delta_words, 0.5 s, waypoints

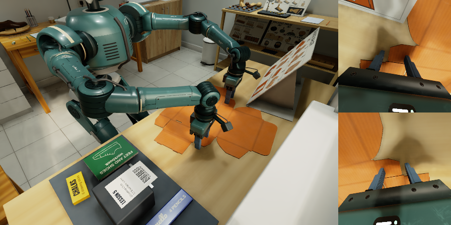R 113 525 465, 3 100 4, -56 5 -83, 55. L 276 524 722, -3 100 -6, -54 -7 -84, 55. Base. Camera 1339, -1 64 76, 100 1 0

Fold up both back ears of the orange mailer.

R right 4 down 4 away 14 tipaway 1 open 1 L left 8 down 4 near 12 tipaway 0 open 1 B500500500
